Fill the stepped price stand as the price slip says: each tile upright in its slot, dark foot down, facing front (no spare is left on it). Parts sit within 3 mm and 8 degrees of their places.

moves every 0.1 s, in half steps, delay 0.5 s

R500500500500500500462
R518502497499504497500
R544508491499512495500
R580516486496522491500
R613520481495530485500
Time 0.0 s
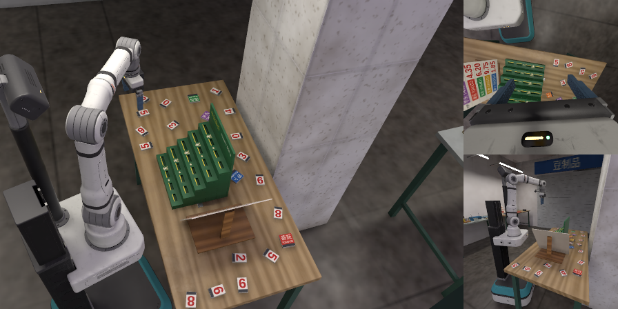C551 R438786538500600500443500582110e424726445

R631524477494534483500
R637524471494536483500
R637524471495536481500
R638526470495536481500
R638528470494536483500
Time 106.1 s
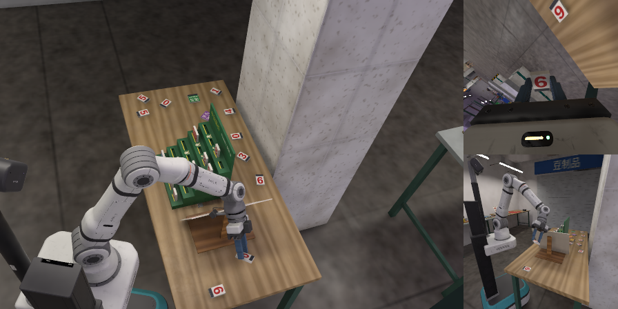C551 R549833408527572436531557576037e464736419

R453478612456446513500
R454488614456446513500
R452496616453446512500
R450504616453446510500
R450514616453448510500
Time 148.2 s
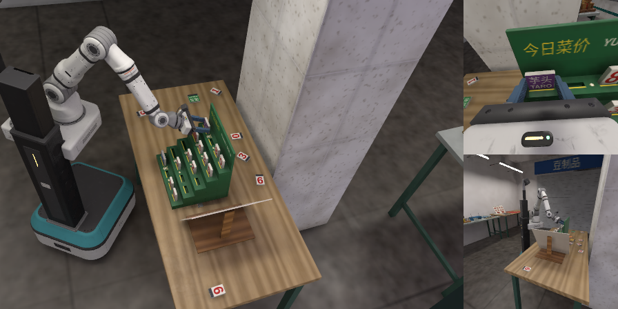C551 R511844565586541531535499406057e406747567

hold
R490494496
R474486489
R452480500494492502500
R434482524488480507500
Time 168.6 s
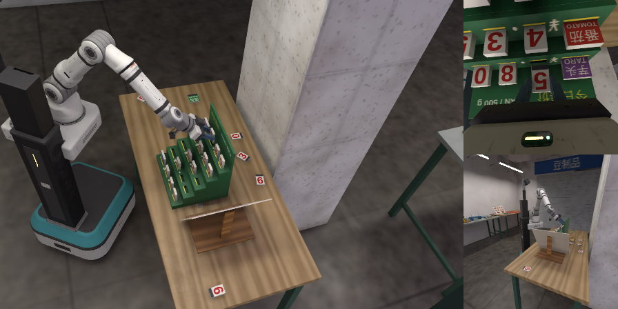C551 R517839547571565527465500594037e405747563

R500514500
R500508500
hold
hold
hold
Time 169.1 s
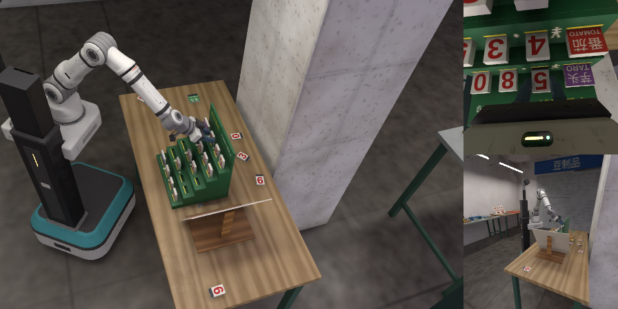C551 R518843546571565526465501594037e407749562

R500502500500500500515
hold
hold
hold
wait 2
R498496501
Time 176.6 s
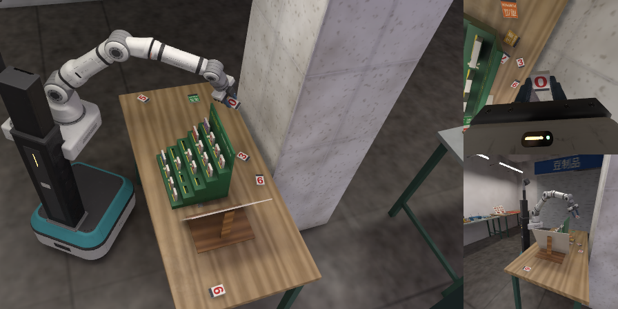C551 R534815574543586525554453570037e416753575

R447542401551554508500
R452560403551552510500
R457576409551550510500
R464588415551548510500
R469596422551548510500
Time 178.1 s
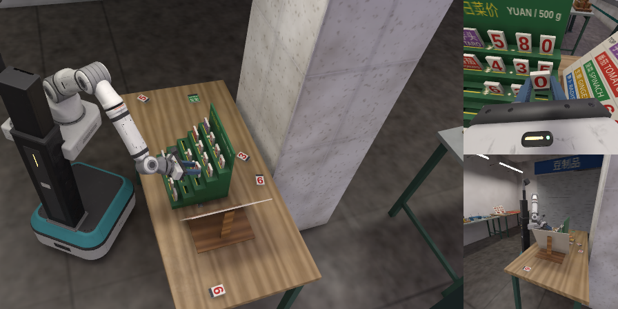C551 R505854507584543534541493409037e406766534

R500504500
R501512502499500498500
R501516504
R501514502
R500512500
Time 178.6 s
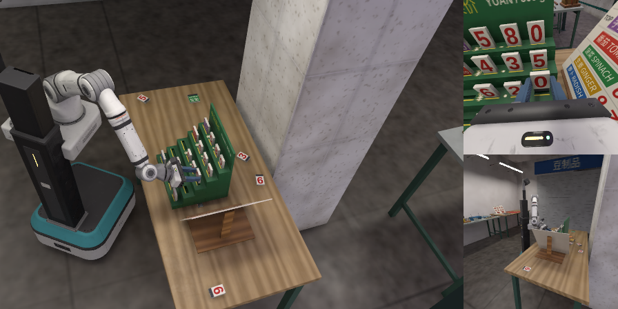C551 R505859506586541532535500406037e408768533

R500514500
R500514500
R500514500
R500512500
hold
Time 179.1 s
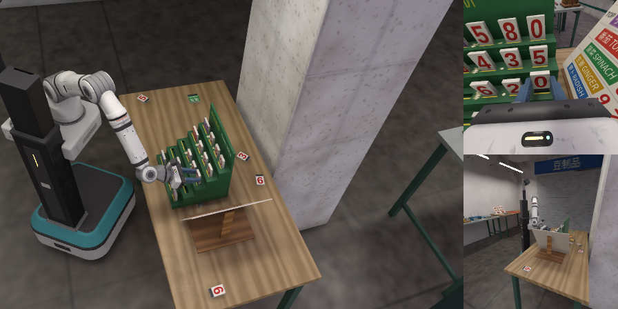C551 R506862507586540532535499406037e409770532

hold
R500500500500500500518
hold
hold
hold
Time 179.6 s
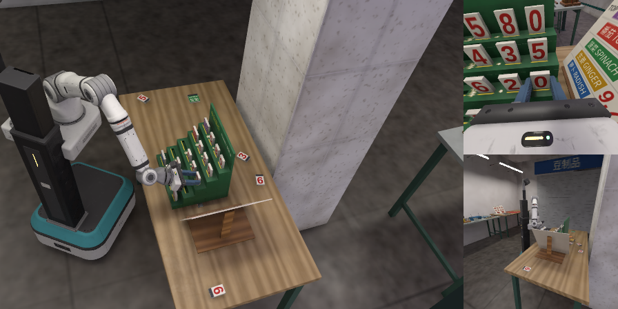C551 R506865507586540532535500406037e410772531

hold
hold
R498498501
R483492494
R465484493497498499500
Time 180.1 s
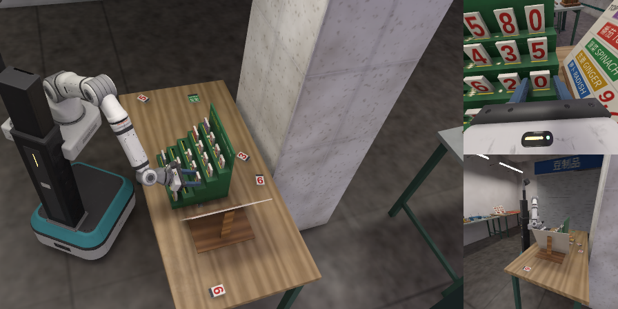C551 R506865507586540532535500406055e410772531

R450478505490486497500
R446476526481470497500
R442478554473452496500
R439480578465436494500
R440484593465426493500
R444490598465424494500
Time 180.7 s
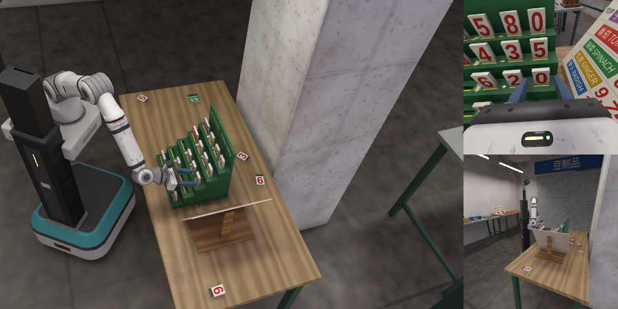C551 R499862506585540534539496408055e406768530

R450492600468424496500
R456492604468424496500
R465494607468422496500
R472496608469422497500
R480498605469424497500
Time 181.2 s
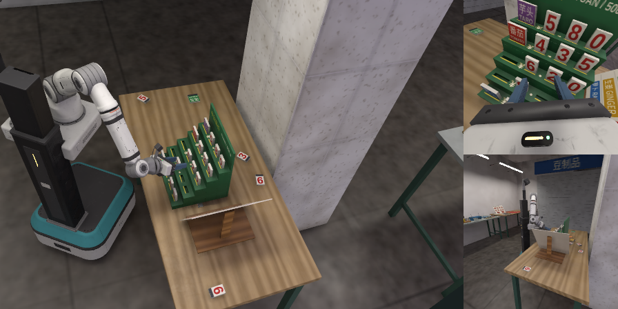C551 R483858526559551563580470448055e402760536

R485498603468424496500
R493500600470424495500
R497502594470424495500
R500504586472424494500
R504506580474424495500
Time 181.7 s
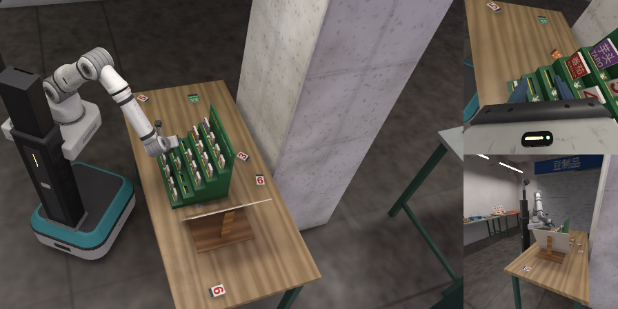C551 R474856551517568572591462515055e406755547

R511512571474422495500
R518516562474422495500
R525518552474422495500
R535522544475422497500
R548526534478420498500
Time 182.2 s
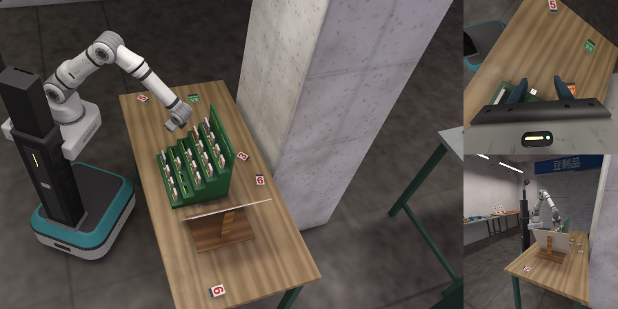C551 R473857579474587543547473584055e414752573

R558532526478420498500
R569536517478422498500
R582540510480422499500
R592548498481422501500
R597552489480422504500
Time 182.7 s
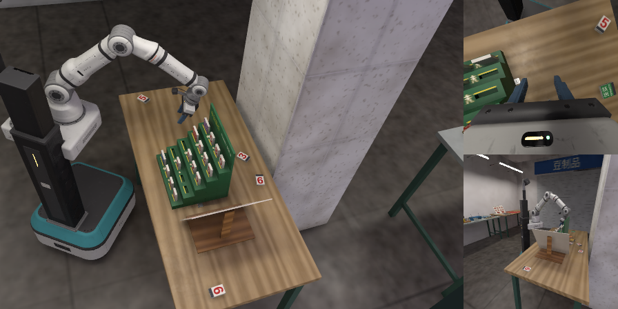C551 R482863592462593496475494597055e424760592

R599554479481422506500
R599556469481424507500
R595556458480426510500
R589552453483430511500
R571542456487442510500
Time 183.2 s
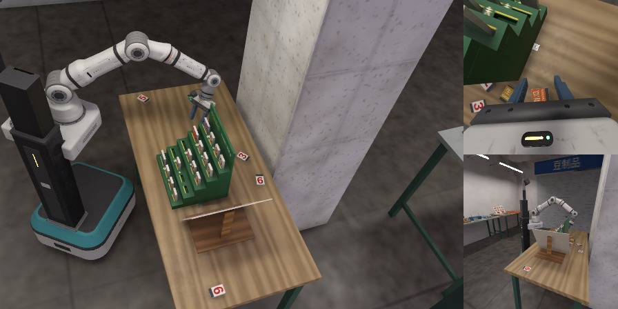C551 R501873594477588459420508560055e433773603

R548528464490458506500
R525514477494478502500
hold
hold
hold
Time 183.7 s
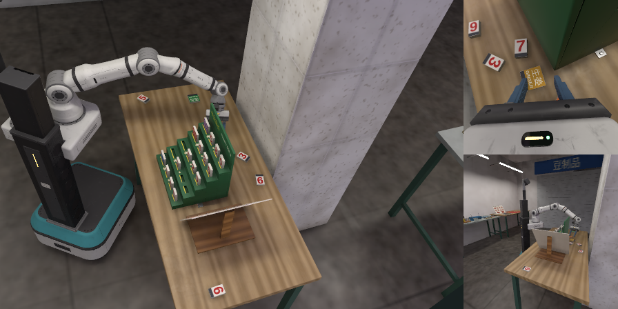C551 R528888585507578438400502491055e443797607

hold
R499504496500498500519
R498508494
R499518496
R500528500
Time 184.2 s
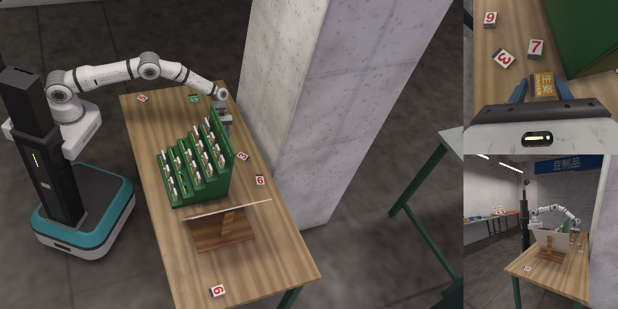C551 R531890582512576437402500481055e443799605

R500528500
R500520500
R500510500
hold
hold
hold
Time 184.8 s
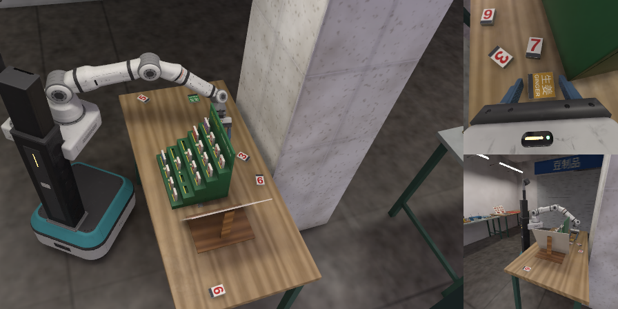C551 R531894581513576437402500480074e444802605

R500500500500500500460
R500500500500500500460
R500500500500500500460
R500500500500500500460
R500500500500500500460
R500500500500500500490
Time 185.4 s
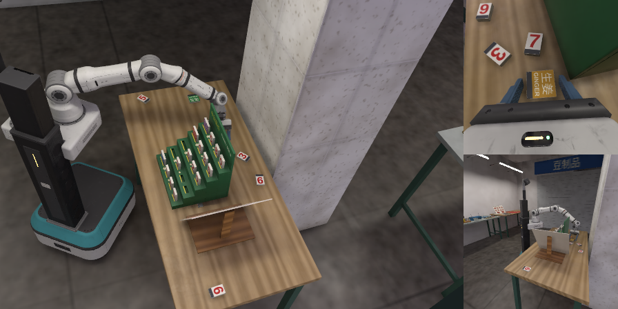C551 R531896581513576437402500480074e445803605

R500490500500500500490
R500474500500500500490
R503460507500498500500
R508454520500494500500
R516462545499486498500
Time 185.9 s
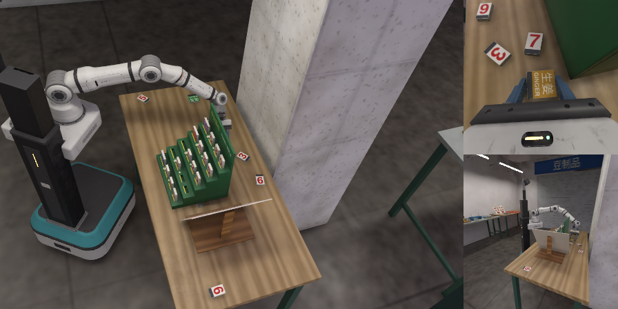C551 R531896581513576437402500480059e445803605

R522478575499478498500
R522500597499472498500
R512524605500468500500
R505532593501470502500
R500528571503478501500
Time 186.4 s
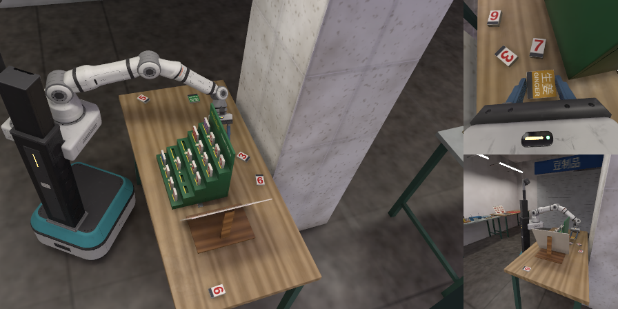C551 R533887586517576438403501475059e443797607

R501524545503486501500
R500522517
R500518504
R500514500
R500508500
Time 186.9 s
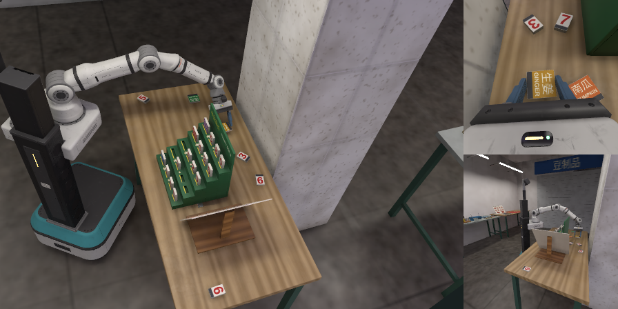C551 R536891609531576443412500453059e441799617

hold
hold
R499500498500500500513
hold
hold
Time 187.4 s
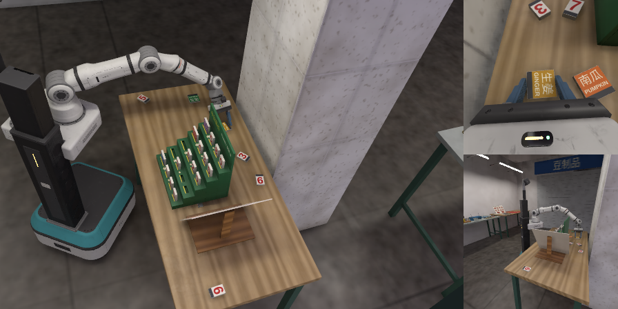C551 R536896613533577445414500449059e441803620

R500500500
R500496500
R500480500
R498464501502502499500
R487460499511512500500
R474464500523526497500
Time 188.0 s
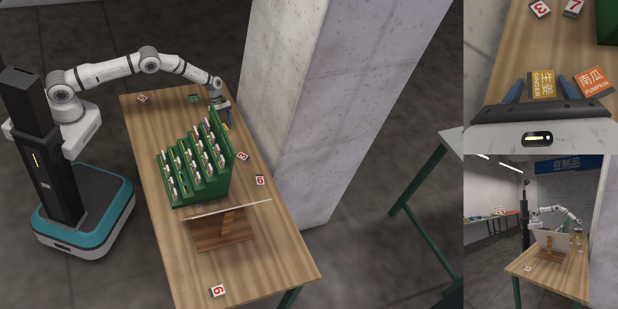C551 R536896613533577445414500449072e441803620

R463472500536542494500
R460478501549554493500
R472484500555560491500
R489488500555562487500
R497496499554562485500
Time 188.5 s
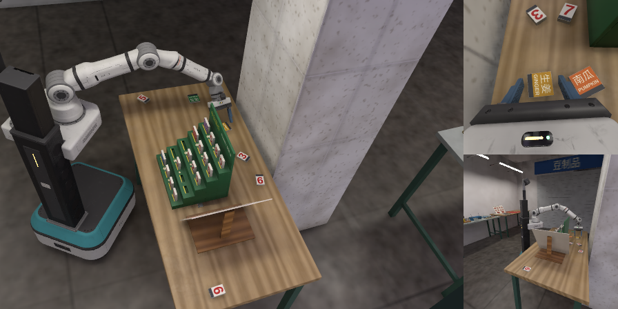C551 R533889613529581449410505458072e439795618

R502500499556562484500
R508506499554562485500
R513512499553564487500
R520516501551564488500
R523518499549560489500
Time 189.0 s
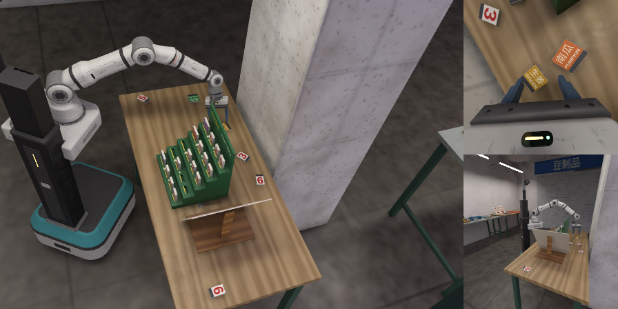C551 R527885613519595477403522511072e437784610

R522520500539548491500
R517516500527534493500
R511508500514518497500
R504502500504506500500
R501500502
